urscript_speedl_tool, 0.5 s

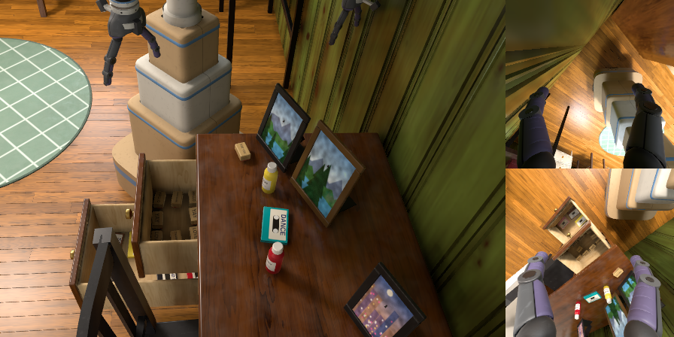R -223 690 893, 0 100 0, 64 0 77, 126, tips 0 -74 146, 0 74 147. L 364 824 1310, 0 100 0, -64 0 -77, 126, tips 0 75 146, 0 -74 147. Camera 1709, 6 76 65, 100 -8 0

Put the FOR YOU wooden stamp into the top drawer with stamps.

speedl(in_tool([-0.033, 0.023, -0.003, -0.01, -0.07, -0.18]), a=5) # right
rq_move(44) # right
set_thumb([0.000, 0.029, -0.001]) # right
set_index([0.000, -0.029, -0.001]) # right
speedl(in_tool([-0.006, 0.008, 0.004, 0.00, 0.00, 0.00]), a=5) # left
rq_move(0) # left
set_thumb([0.000, 0.000, 0.000]) # left
set_index([0.000, 0.000, 0.000]) # left
